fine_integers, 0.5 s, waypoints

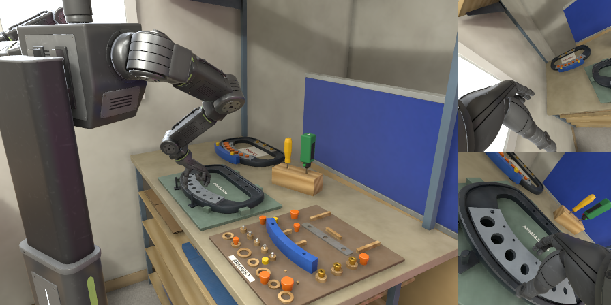R 423 -31 54, -7 2 -100, 87 -49 -7, 67, tips 13 -1 105, 20 79 105, 6 79 106, -8 34 55, -18 33 48. L 383 401 489, 0 0 -100, -100 0 0, 81, tips 13 10 103, 18 -89 104, 3 -90 105, -11 -90 102, -24 -88 86. Base. Camera -530 -805 609, 79 52 -33, 54 -84 -2
42339,-3140,5356,-26680,-15564,852,6688,1307,-66,10457,1964,7908,10528,552,7856,10575,-805,3377,5496,-1783,3306,4847,38262,40146,48881,-22212,22200,-91,8060,1265,1037,10329,1774,-8905,10425,334,-8955,10524,-1054,-9011,10210,-2363,-8790,8572,0,0,0

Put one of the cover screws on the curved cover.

42364,-3186,7766,-26690,-15558,861,6706,1315,-54,10459,1968,7889,10531,556,7836,10574,-806,3378,5505,-1783,3306,5031,38259,40132,48886,-22212,22201,-91,8060,1265,1037,10329,1774,-8905,10425,334,-8955,10525,-1054,-9011,10210,-2363,-8790,8573,-13,-9,-1
